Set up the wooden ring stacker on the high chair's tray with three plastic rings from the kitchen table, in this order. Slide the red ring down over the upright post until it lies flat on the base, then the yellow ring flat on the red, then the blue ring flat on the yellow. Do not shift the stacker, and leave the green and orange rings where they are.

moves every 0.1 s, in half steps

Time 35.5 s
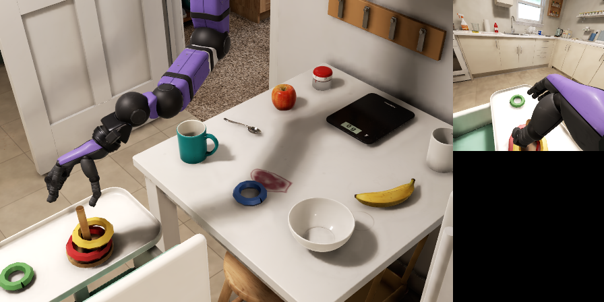C538 R409709483488582444401491508075t515502622i521592622m504592623r487593619l471593603e484669581

hold
hold
R505510512t500497500i500504499m500504500r500503500l500503499
R510524522502500501500t500488500i500511497m500512500r500512500l500508496
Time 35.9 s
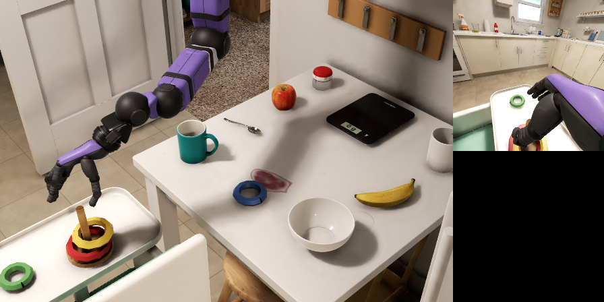C538 R410710484488582444401491508076t515502622i521593622m504593623r487594619l471593603e484669581

R513544531504500501500t500481497i500514495m500520496r500520495l500516491
R512554529506500502500t501480494i500516492m500519494l501514491
R509562524t501486495i500510494m500514494
R506560514504500499500t499493496i500509494r500506496l500505496
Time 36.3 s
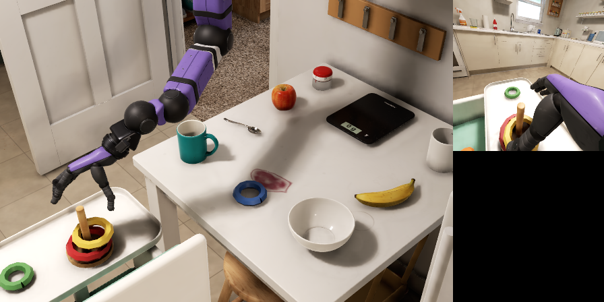C538 R412720490488584447401490508093t516481617i521610615m504614618r487613615l472609593e486669586

R504548508t499498498l499504497
R501532503502500501500
R501516503
R500506500
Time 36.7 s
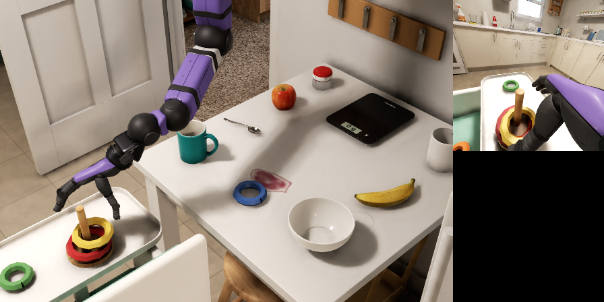C538 R412728491488585448401490508093t514479616i521615612m504617616r487617612l471612590e486669585

hold
hold
hold
hold
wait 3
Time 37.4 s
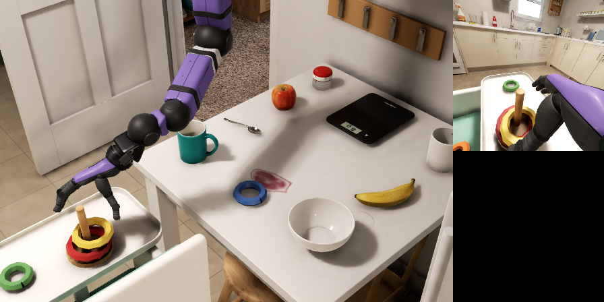C538 R412728491488585448401490508093t514479616i521615612m504617616r487617612l471612590e485669585

R499516489t501501501i500499501m500499501r500499501l500499501
R498532479t501503502i500497502m500497502r500497502l500497502
R498544474i500498501m500498501
R500548479t501502501i500498501m500498501
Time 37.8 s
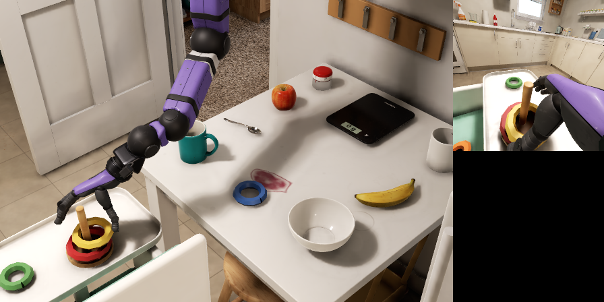C538 R412735487488585448401490508093t515481617i521613613m504615618r487614614l471610592e484669580

R500540487t500502501i500498501m500498501
R499526496t500506502i500496502m500497501
R500514500t500499499i501500500m500499500
Rt500498499m500501499l501499501
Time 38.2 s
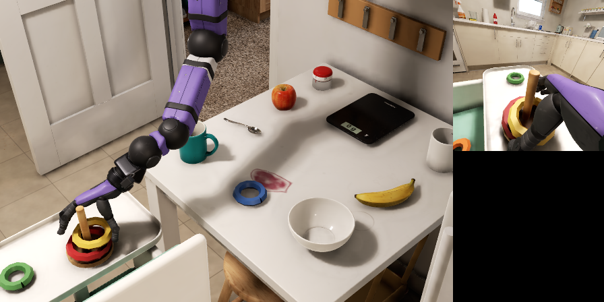C538 R412740486488585448401490508093t515484618i521611615m504612618r487614614l471609592e482668576

R500500500i500502499
Rt500501501i500497502m500496503r500498502l500495504
Rt500512505i500490506m500489505r500490505l500490507
Ri500489506m500488505r500489505l500490507
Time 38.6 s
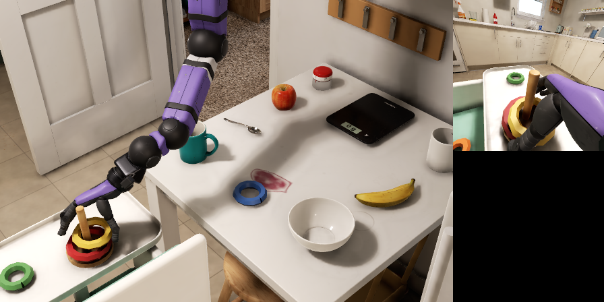C538 R412740486488585448401490508093t515487620i521606618m504607621r487609617l472603598e482668576

Ri500489505m500488502r500488503l500491505
Ri500490503m500490501r500490501l500494503
Rt500502500i500491502m500495500r500494500l500494503
Rt500493497i500496501m500501500r500495500l500498501
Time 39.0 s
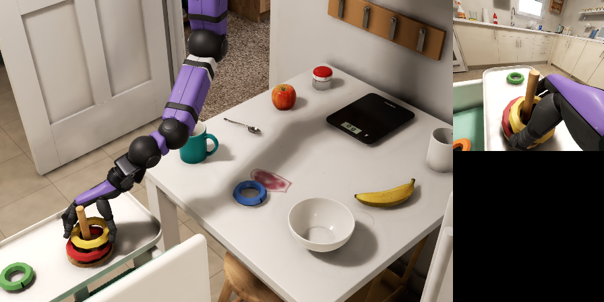C538 R412740486488585448401490508089t515492622i521594622m504598623r487597619l472594602e482668576

Ri500498500r500495500
Rt500504501i500492501m500499500r500491500l501495502
Rt500512503i500495501m500496500r500498500l500499501
Rt501518504i499488502m500495501r500498500l500494502
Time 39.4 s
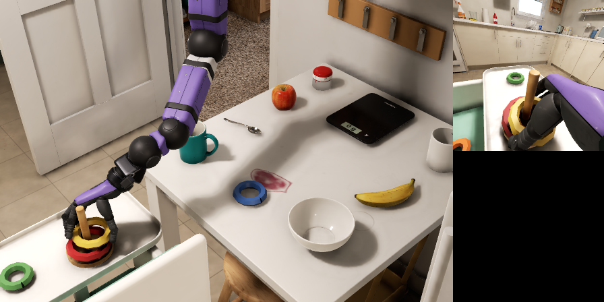C538 R412740486488585448401490508087t515491622i521589623m504597623r487594619l472591603e482668576

Rr501497501
Rt499514502i499489501m500496501r501495501
Rm500496500r501495501l501503499
Rl501504499
Ri500492500m500498499r501497500
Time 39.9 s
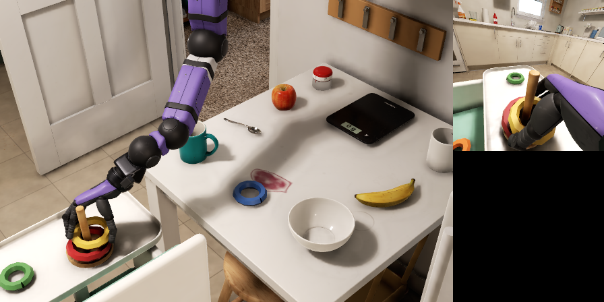C538 R412740486488585448401490508085t516492622i521587623m504595623r487594620l472591604e482668576

Rt498515502l500501500
R500498500
R497488497
R494478492t498514502r501495501
